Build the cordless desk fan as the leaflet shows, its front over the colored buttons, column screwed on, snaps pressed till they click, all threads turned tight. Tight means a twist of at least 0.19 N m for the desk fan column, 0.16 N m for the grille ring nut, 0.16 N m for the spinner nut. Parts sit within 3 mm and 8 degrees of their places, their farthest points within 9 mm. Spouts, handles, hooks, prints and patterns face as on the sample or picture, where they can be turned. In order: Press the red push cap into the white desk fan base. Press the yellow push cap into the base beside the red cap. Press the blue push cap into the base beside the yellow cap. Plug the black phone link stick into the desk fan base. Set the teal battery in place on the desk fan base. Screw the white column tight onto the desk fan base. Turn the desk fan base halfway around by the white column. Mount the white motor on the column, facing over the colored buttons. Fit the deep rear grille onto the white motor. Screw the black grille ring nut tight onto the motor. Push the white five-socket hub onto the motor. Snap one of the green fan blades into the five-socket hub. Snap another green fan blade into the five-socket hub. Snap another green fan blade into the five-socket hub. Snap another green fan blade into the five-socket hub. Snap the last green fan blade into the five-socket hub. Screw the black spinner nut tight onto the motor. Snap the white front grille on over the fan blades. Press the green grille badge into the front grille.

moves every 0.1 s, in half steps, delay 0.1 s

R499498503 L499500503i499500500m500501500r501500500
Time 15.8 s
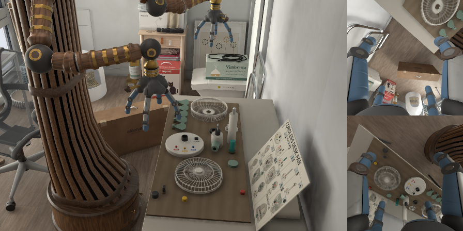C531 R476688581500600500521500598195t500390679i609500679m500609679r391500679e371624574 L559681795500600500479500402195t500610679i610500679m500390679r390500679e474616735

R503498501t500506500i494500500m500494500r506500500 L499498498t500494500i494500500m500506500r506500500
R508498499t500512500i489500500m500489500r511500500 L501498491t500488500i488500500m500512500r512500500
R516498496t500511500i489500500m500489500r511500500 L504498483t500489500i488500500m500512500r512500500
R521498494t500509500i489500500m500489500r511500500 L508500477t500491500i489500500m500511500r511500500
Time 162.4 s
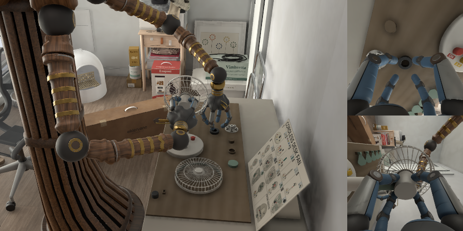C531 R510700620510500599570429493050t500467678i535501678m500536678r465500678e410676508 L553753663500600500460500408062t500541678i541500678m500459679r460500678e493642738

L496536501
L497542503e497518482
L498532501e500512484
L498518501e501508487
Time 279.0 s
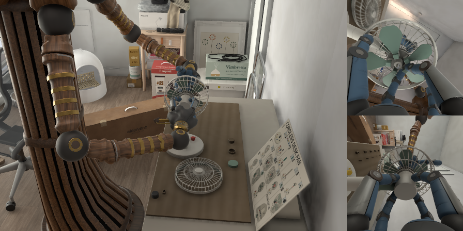C531 R510700620511501599570429493050t500467678i534501677m499536677r465500677e410677508 L512694645488498401594469489006t500512677i616500677m499487677r384500677e437664768

R500500535 L490502465t500476484m501536474
Lt500475483m501537472
L492500471t500474481m501538471
R498500523e511502503 L494500485m502537471e510500497
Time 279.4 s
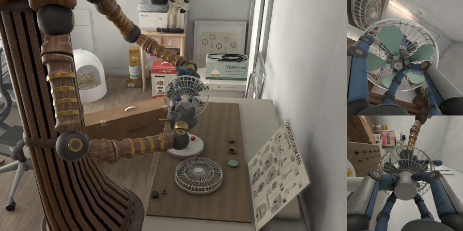C531 R510700620510500599570429493050t500467678i535501677m499536677r465500677e410677508 L512694644488498401594469489005t500512677i615500677m498487677r384500677e437664768

R495500512 L494500500e507496502
R495500504 L496500507
R496498499 L497498513
R497498497 L499498513
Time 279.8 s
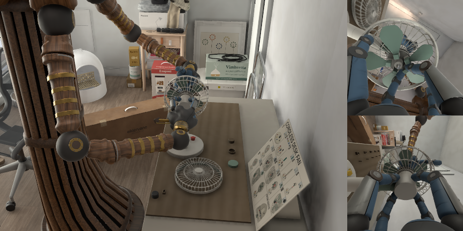C531 R510700620510500599570429493050t500467678i535501678m500537677r465501677e410676508 L511694645487498401594469488006t500512677i615500677m499487677r384500677e437663769

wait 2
L500498506t500480487m500529479
L499498502t500493496m500511494
Lt500501500m500499500
L499498504
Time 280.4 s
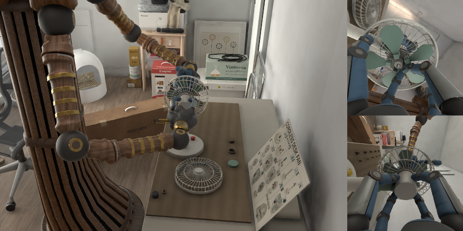C531 R510700620510501599570429493050t500467678i535501678m500537677r465501677e410676507 L511694646487498401594469488009t500514678i615500677m499486678r384500677e437663769

L500498508t500501499m500498499
L500498516t500502499m500499499
L501500533t500506500i507500497m500495500r493500497
L503500549t500506501i519500490m500494501r482500490
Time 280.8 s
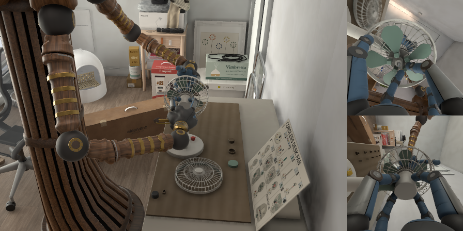C531 R510700620510500599570429493050t500467678i535501678m500536677r465501677e410676508 L512694650487498401594469489014t500517677i616500676m500483677r383500677e436662770

L507500560t500505501i520500489r480500488
Ri453500469r545499471 L506500565i516500490r482500488
L504500553i514500490r487500490
L502500535t500501500i511500492r490500493
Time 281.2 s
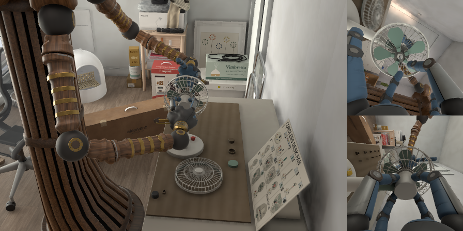C531 R510700620510501599570429493050t500467678i535501678m500537677r465501677e410676508 L514694663488498401594469489024t500522678i641500662m500478678r360500662e433660773

L500500515r493500495
L499498502r496500497
Li502500498
hold
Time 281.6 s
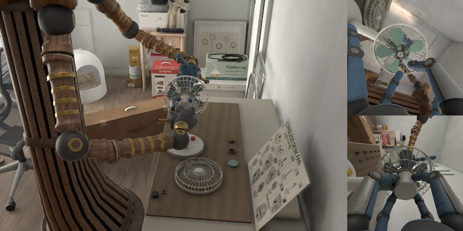C531 R510700620510500599570429493050t500467678i535501678m500537677r465501677e410676508 L514694665487498401594469489025t500523678i644500660m500478678r355500659e433660774

Lt500501501m500499501
Lt500513505i498500502m500487505r503500503
Lt500541509i486500510m500459509r514500510
Lt500559506i474500516m500431504r527500516
Lt500565498i471500515m500427496r530500516
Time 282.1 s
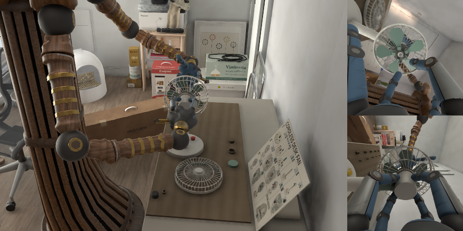C531 R510700620510501599570429493050t500467678i535501678m500537677r465501677e410676508 L514694665487498401594469489074t500548686i635500667m500455686r364500666e433660774

Lt500550491i479500508m500448491
Lt500529492i490500503
hold
Lr502500501
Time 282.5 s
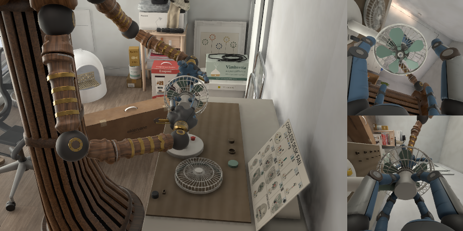C531 R510700620510501599570429493050t500467678i535501678m500537677r465501677e410676508 L514694665487498401594469489195t500608679i610500678m500392679r389500678e433660774

hold
Rt500525487i463500479m500465481r535499481 Lt500493500i497500500m500503500r504500500
Rt500509496i486500494m500487495r513500495 L491490498501500498500t500486500i491500500m500509500r509500500
R496498499t500499500i500500501m500500501r500500501 L485476498503500495500i488500500m500512500r512500500
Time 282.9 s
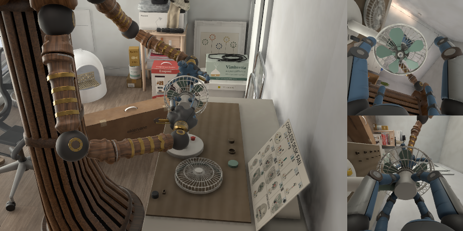C531 R510700620510500599570429493051t500467678i535501678m500537678r465501678e410676508 L513694665487498401594468488189t500603679i606500679m500395679r394500679e433659774

Rt500499500i501500500m500501500r499500500 L472450496504500486500t500491500i489500500m500512500r511500500e481472530
Rt500498500i501500500m500501500r499500500 L457426494509502474500t500495500i489500500m500512500r511500500
R496498493i501500499m500501499r499500499 L441404490514504461500t500496500i489500500m500512500r511500500
R495498481t500494499i505500499m500505499r495499499 L431388482517506450500t500496500i489500500m500512500r511500500
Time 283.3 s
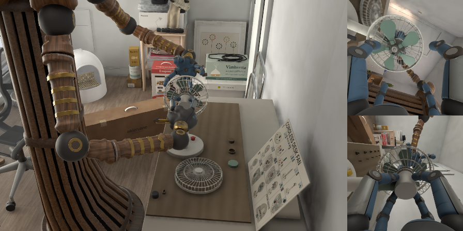C531 R510700620510500599570429493056t500464678i538501679m500539679r462501678e410676507 L507682664487505401589456486166t500593679i593500679m500408679r407500679e426650783

R494498456t500487500i513500500m500512500r487499500 L424388465522512438500t500494500i489500500m500512500r511500500
R494498433i512499501e487484477 L420396446525522426500t500493500i489500500m500512500r511500500
R496498405t500492501i508499501m500507501r492500501e487476468 L423420420529534417500t500492500i488500500m500512500r511500500
R503500385m500501500e489474468 L431448401530542415500t500491500i488500500m500512500r511500500
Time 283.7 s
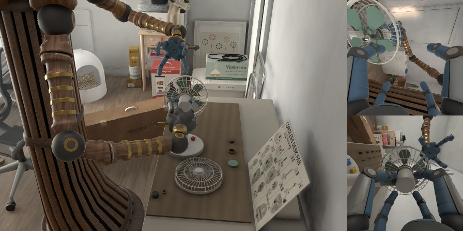C531 R509700609510501599570429493078t500452678i548500679m500550678r451500678e406673503 L490660655484530406554423466144t500586679i579500679m500423679r420500679e429632793

R515498384e503476472 L445480395525544426500t500491500i488500500m500512500r512500500e630478467
R524496393m500499500e518478476 L458504395522544438500t500491500i488500500m500512500r512500500e623552428
R529496404e528478480 L468518401518542447500t500491500i488500500m500512500r512500500e617584400
R530494408e532478483 L474528410517538456500t500491500i488500500m500512500r512500500e608578390
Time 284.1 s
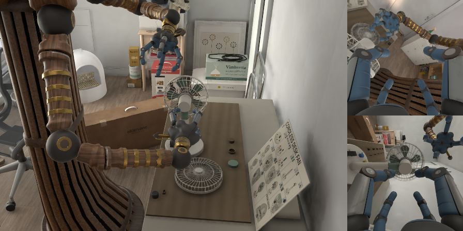C531 R513699584510500599570429493080t500451679i549500679m500550678r450500679e408668497 L479659633478558421494419442119t500575679i565500679m500437679r434500679e457636780

R529494413e537478485 L478536413516534462500t500489500i488500500m500512500r512500500e597572381
R530494415e540478487 L480540414517532466500t500488500i488500500m500512500r512500500e585570372
R531494417e540484495 L485546417516532468500t500488500i487500500m500512500r513500500e570570366
R531494417e541494505 L487550416517530470500t500488500i487500500m500512500r513500500e555564364
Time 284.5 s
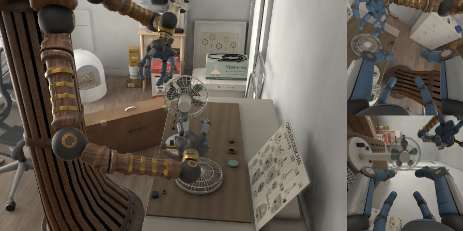C531 R521698562510500599570429493079t500451679i549500679m500549678r450500679e415663494 L475669612477575438453436440088t500560679i549500679m500452679r450500679e475651753

R527494426 L489556418515528473500t500487500i487500500m500512500r513500500e555536372
R521496440 L491560417516528477500t500487500i487500500m500512500r513500500
R517496451 L494564419518526476500t500487500i493500500m500506500r512500500
R512496468 L495570416519524478500t500487500i494500500m500506500r506500500
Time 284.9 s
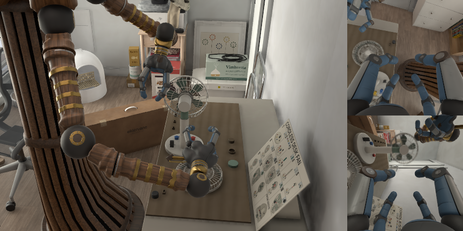C531 R526698549510500599570429493079t500451679i549500679m500549678r450500679e422661494 L474681596479585451432451445062t500546679i536500679m500465679r463500679e489654726

R506496484 L496574412519524480500t500487500i496500500r504500500
R500496494 L498580411520518482500t500494498i488500496m500511496r511500496e521508367
L500584411521508486500t500498500i498500500m500502500r502500500
L500590413521502488500t500497498i496500498m500504498r504500498
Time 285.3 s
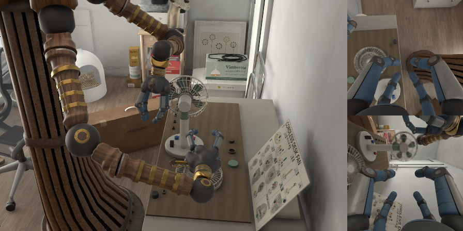C531 R527698544510500599570429493079t500451679i549500679m500549678r450500679e424660493 L474698577485593468419470450041t500533678i528500678m500472678r472500678e496654697

L505592413521500488500t500498500i504500501m500496501r496500501e505486370
R499498504 L507596415521500488500t500498501e497484370
L510596418520500488500e484486371
L510596424518500489500e472488377
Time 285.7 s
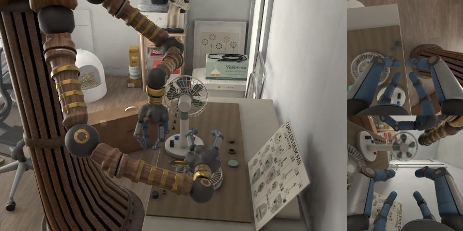C531 R528698545510500599570429493079t500451679i549500679m500549678r450500679e424660493 L475722556493599487416487447042t500531679i530500678m500470678r470500678e494651668

L510596431518498489500e462488380
L512596439516498489500e453492384
L512594453510498491500e452500412
L510584470e457510444
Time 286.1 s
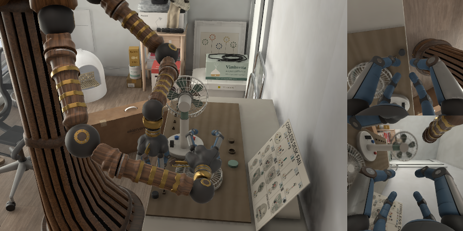C531 R527698545510500599570429493079t500451679i549500679m500549678r450500679e424660493 L477740543498600500416499446042t500531679i531500678m500469678r470500678e485650644

L507558490e475510472
L506530500e490506493
L505510503e495504497
hold
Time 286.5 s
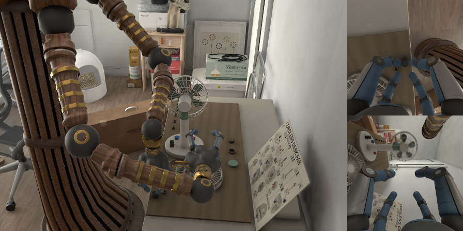C531 R528697545510500599570429493079t500451679i549500679m500549678r450500679e424660494 L478752540500600501416500446042t500531679i531500678m500469678r470500678e481652641

hold
hold
hold
L500498506
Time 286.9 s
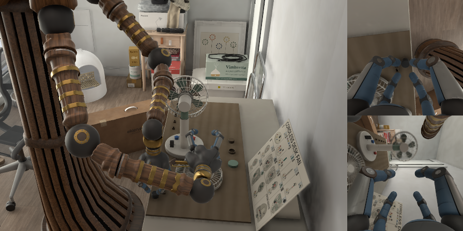C531 R527698545510500599570429493079t500451679i549500679m500549678r450500679e424660494 L478752540500600500416500446042t500531679i531500678m500469678r470500678e481652641

hold
L500498506
hold
hold
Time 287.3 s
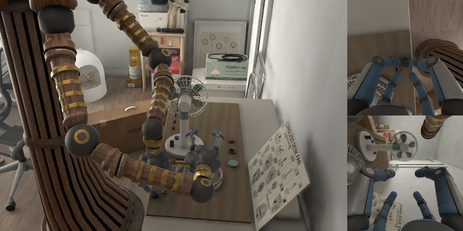C531 R528697545510500599570429493079t500451679i549500679m500549678r450500679e424660494 L478752541500600500416500446042t500531679i531500678m500469678r470500678e481652642

hold
L499510502
L499522502
L499534502502500499500
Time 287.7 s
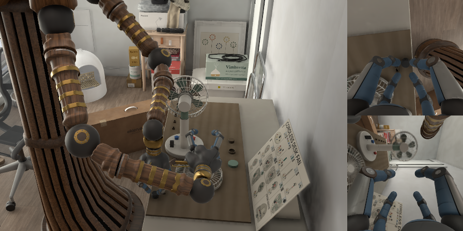C531 R528698545510500599570429493079t500451679i549500679m500549678r450500679e424660494 L478755541500600500416500446042t500531679i531500678m500469678r470500678e480653641

L498540501
L496532501
L499518502
Lm501499501
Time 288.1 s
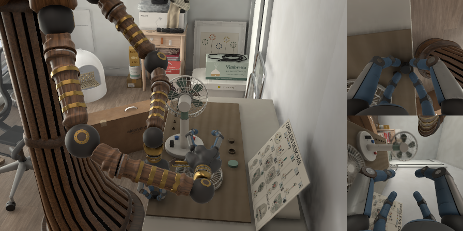C531 R527697545510500599570429493079t500451679i549500679m500549678r450500679e424660494 L478761541500600501416501446040t500531679i531500678m499472677r470500678e477655639

R499498504
Lm501497503
Lm501496503
Lt500496499i498500500m500497502r502500500
Lt500494500i496500501m500501502r504500501
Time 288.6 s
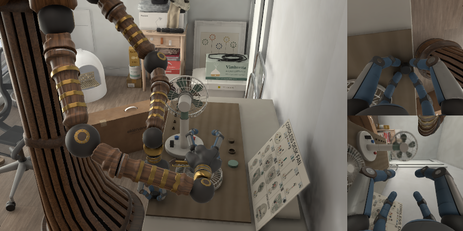C531 R528698545510500599570429493079t500451679i549500679m500549678r450500679e424660494 L478761541500600501416501446038t500530679i531500678m500473677r470500679e477655639

Lm500502501r504500500
Lt500495500i495500500r505500500
Lt500494500i494500500m500503501r506500500
Lt500494500i494500500m500503501r505500500
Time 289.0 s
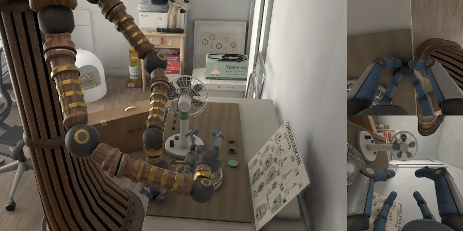C531 R528698545510500599570429493079t500451679i549500679m500549678r450500679e424660494 L478762541500600501416501446028t500523679i525500679m500476678r475500679e476655639

Lt500499500i494500500m500498501r501500500
Li494500499
Lt500492496i492500496m500508496r510500496
Lt500482491i480500488m501522489r524500487
Lt500479489i475500484m501527485r529500483
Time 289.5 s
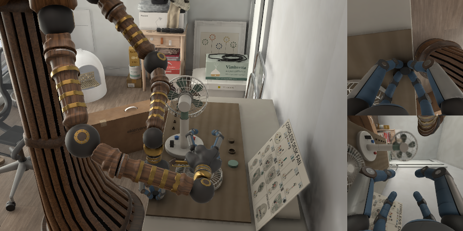C531 R528698545510500599570429493079t500451679i549500679m500549678r450500679e424660494 L478762541500600501416500446025t500521679i521500679m499476678r476500680e476655639

hold
Lt500482490m500526485r527501484
L497492503
L497482503
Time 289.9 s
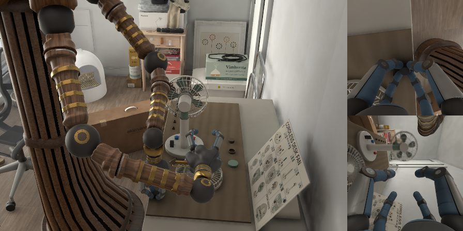C531 R528697545510500599570429493079t500451679i549500679m500549678r450500679e424660494 L478762541500600501416500446023t500520679i520500679m500477678r477499679e477655639

L499460504e518486505
L498438507e529478513
L499412517498500501500t500481489i474501484m500528484r529500483e539476527
L497390526t500479487i471501481m500531481r532500480e546472539
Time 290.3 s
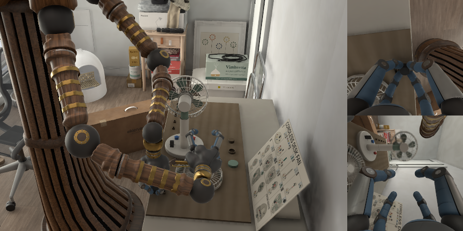C531 R528698545510500599570429493079t500451679i549500679m500549678r450500679e424660494 L478752542500600500416500446023t500520679i520500679m500477678r477500679e483652644

L499378540499498502500t500476485i468500478m500534478r535500477e548472547
L499374548499498502500t500475485i467500477m500535477r536500476e548472553
L501374554495498504500e546474562
R497498503 L503378562492498502500e543478571
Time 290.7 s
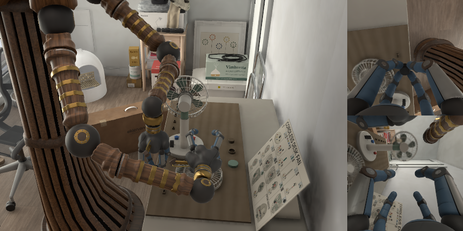C531 R528698545510500599570429493079t500451679i549500679m500549678r450500679e424660494 L478722551500600496417497445023t500519679i520499678m499477678r477499679e494646658

R493496510 L506380567487498504500e539486587
R488498524 L506384571481498505500e531494601
R480498547 L509386576474496505500e522498614
R470498569 L512388580473494506500e511504621
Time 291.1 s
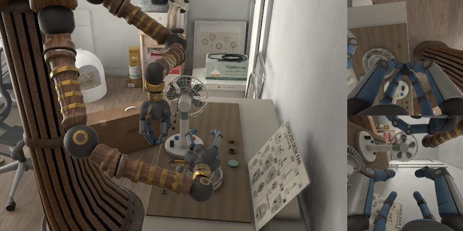C531 R526697550510500599570429493079t500451679i549500679m500549678r450500679e420662494 L480697566498598480418487444023t500519679i520499678m499477678r477499679e501645681

R458500595499500502500e452530514 L516392585469488509500e497516628
R454502611e449532517 L516396587468482511500e481526630
R454502617e455532523 L520404586466478514500e461536627
R457502612501500502500e461530525 L521414583467476516500e445544622
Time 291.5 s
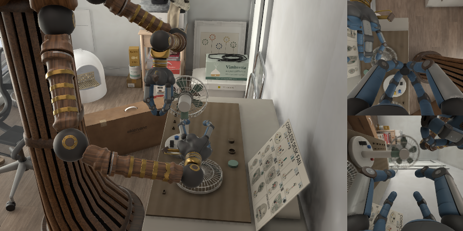C531 R518698569510501599571430493079t500451679i549500679m500549678r450500679e409669498 L483676581496591459425470441023t500519679i520499678m499477678r477499679e497651710

R463504606e472526525 L523424583466474518500e430550613
R470504600e480524524 L525434580467474522500e417556602
R473504595499500502500e488520524 L526442578467474522500e406558587
R481502588e496518524 L526450576467476524500t499476485m499536476r536500475e395560571
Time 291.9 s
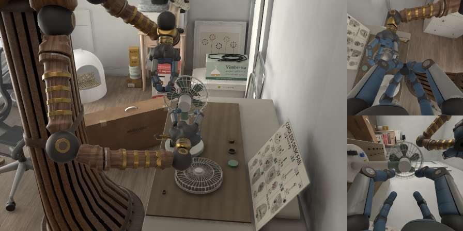C531 R511699592511501599572431493079t500451679i550500679m500549678r450500679e403674503 L489660598494577436443445439023t500519679i520499678m499477678r477499679e479662732

R489500580e507516523 L526458576468476526500e389562556
R495500576e512516521 L527464575468476528500e386560538
R498500567e516512518 L530474577467478532500e383560520
R503500553e517510516 L530484577468480534500e385558503
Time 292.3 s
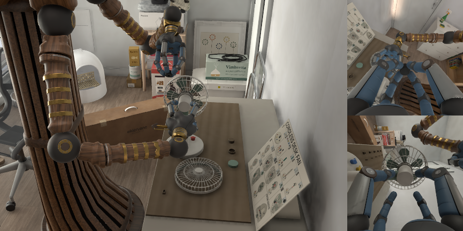C531 R509699611511501599572431493079t500451679i550500679m500549678r450500679e404677508 L495650615494555417470420449023t500519679i520499678m499477678r477499679e453676741

R503500547e517510516 L532488576467480536500e390554487
R502498537e512508513 L532498578466482543500
R500498523e509506510 L534512584465484547500
R500500515e506502507 L537524587467486551500
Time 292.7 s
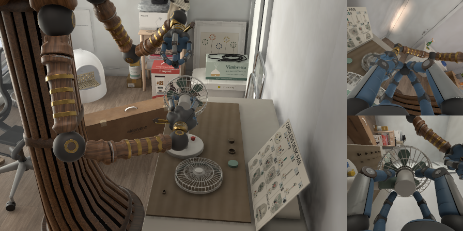C531 R510699619511501599572431493079t500451679i550500679m500549678r450500679e407679511 L503649632494530405503405470023t500519679i520499678m499477678r477499679e430688735

Re505502503 L541544592465488560500
R499498502 L542568596466494570500
R498498501 L538590591471498573500
L532604583478502571500
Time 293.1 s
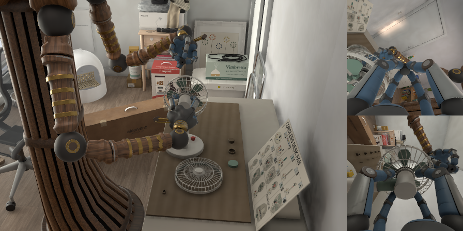C531 R510699620511501599572431493079t500451679i550500679m500549678r450500679e407679511 L511658650493504400544411493023t500519679i520499678m499477678r477499679e418694725

L523616568492506567500
L515624554505508563500e514480548
L507622531512508557500t499476486i468501478e515482546
L501614510515506552500e514488527
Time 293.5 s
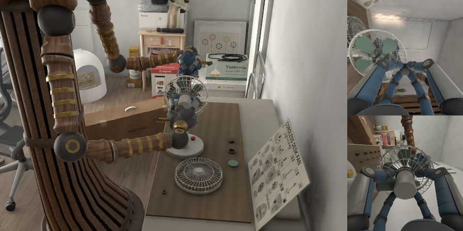C531 R510700620511501599572431493079t500451679i550500679m500549678r450500679e407679511 L516683664490495401581442495023t500519679i520499678m499477678r477499679e418692731

L494584479513504538500e507498504
L489550455508502523500e501504487
L490522457505500511500t499476485r537499475
L494506473t499478487i470501480m499534478r535499477
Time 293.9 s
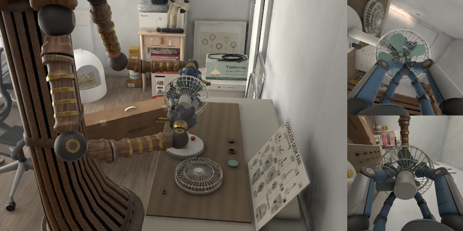C531 R510700620511501599572431493079t500451679i550500679m500549678r450500679e407679511 L515700658489498401593464490023t500519679i520499678m499477678r477499679e419692729

L497498488t499480489i473501483m499531481r532499480
Lt499483491i477501486m499527485r527499484
Lt499483490
Lt499483490
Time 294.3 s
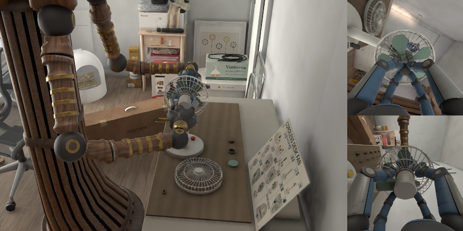C531 R510700620511501599572431493079t500451679i550500679m500549678r450500679e407679511 L515700656489499401593465490023t500520679i520500678m499477678r477499679e418692728

Lt499483490m499527484
Lt499483491
L496500499t499483491
R498500499 L495500497t499483491
Lt499483490
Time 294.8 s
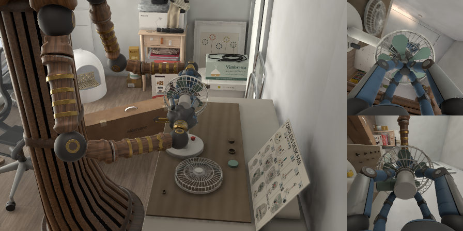C531 R510700620511501599572431493079t500451679i550500679m500549678r450500679e407679511 L514700656489499401593465490023t500520679i520500678m499477678r477499679e418693728

Lt499483490
Lt499483490
R498498501 Lt499483491r528499483
Rt500505500i495500500m500496500r505500500 Lt498483491
R499500498 Lt498483491
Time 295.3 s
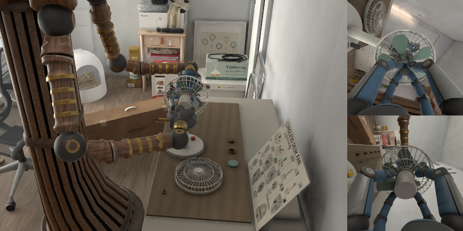C531 R510700619511501599572431493078t500451679i549500679m500549678r451500679e407679511 L514700656489499401593465490023t500520679i520500678m499477678r477499679e418693728

Rt500505500i494500500m500496500 Lt498483490
Rt500505500i494500500m500496500r505500500 Lt498483490
Rt500505500i494500500m500496500r505500500 Lt498483490
Rt500505500i494500500m500496500 Lt498483490
